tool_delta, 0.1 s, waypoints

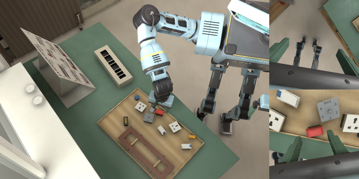R 78 1125 576, -1 100 0, -95 -1 32, 59. L 487 944 441, 0 100 0, -97 0 23, 110. Base. Camera 1204, -4 85 52, 100 4 0

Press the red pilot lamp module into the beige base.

R499500505500500499500 L500500500 B500500500
